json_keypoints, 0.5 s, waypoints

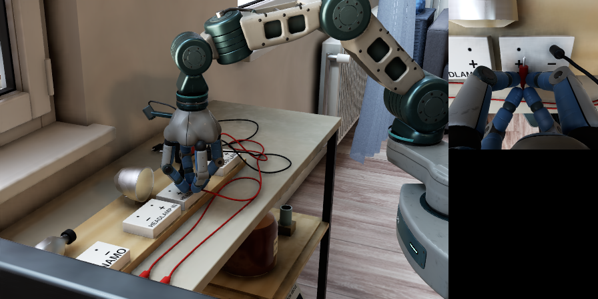R 576 -54 66, 0 0 -100, -94 -35 0, 12, tips 0 -18 157, 18 0 157, 0 12 155, -12 0 155. Base. Camera 517 1042 576, 0 -93 -37, -100 0 0
{"arm": {"points": [576.1, -54.0, 185.7, 590.7, -48.9, 65.7, 561.0, -59.9, 65.8], "thumb": [0.0, -18.4, 157.2], "index": [17.8, 0.0, 157.2], "middle": [0.0, 12.2, 155.0], "ring": [-12.3, 0.0, 154.6]}, "base": [0.0, 0.0, 0.000]}

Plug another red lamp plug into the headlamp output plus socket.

{"arm": {"points": [575.1, -53.7, 177.2, 592.3, -47.6, 57.1, 557.2, -60.7, 57.2], "thumb": [0.0, -19.6, 157.4], "index": [19.2, 0.0, 157.5], "middle": [0.0, 18.7, 157.7], "ring": [-19.1, 0.0, 157.3]}}
